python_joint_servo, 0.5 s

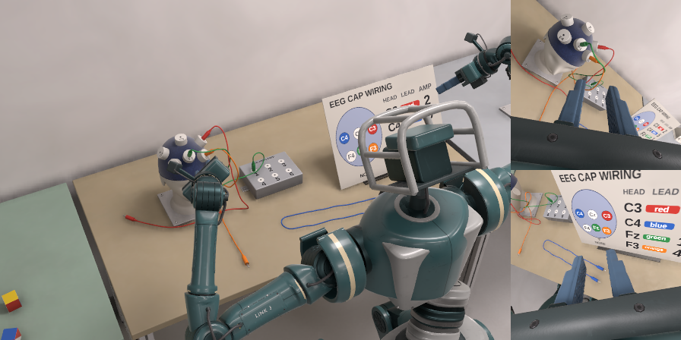R joints 133 87 -83 105 -60 93 11, 369 -370 1124, 53 46 -71, 42 -87 -24, 27. L joints 138 101 -85 124 -77 72 50, 374 374 1134, 86 -31 -42, -1 -82 57, 27. Torso joints 249. Base. Camera -705 761 2116, 68 -33 -66, -46 -88 -3
right.servo_j([2.326, 1.526, -1.451, 1.841, -1.055, 1.627, 0.196])
right.gripper.move(0.027)
left.servo_j([2.405, 1.762, -1.492, 2.162, -1.337, 1.263, 0.870])
left.gripper.move(0.027)
torso.move(0.249)
base.move(0.000, 0.000, 0.000)

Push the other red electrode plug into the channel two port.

base.move(-0.006, -0.006, -0.020)
